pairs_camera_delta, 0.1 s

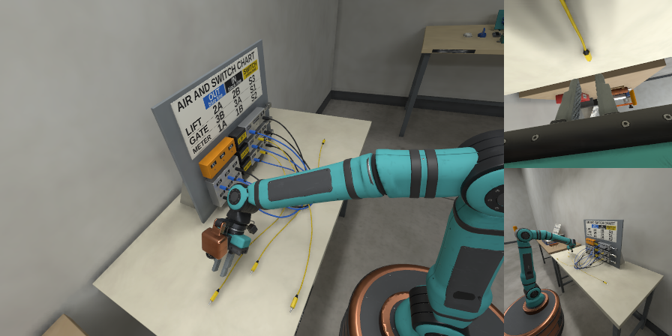R -95 302 718, -33 94 -1, 82 28 -49, 22. Camera 756, -13 -75 -65

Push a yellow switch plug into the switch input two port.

position x=-1 y=+4 z=-2 rotation rx=-0.5 ry=-1.0 rz=-0.6
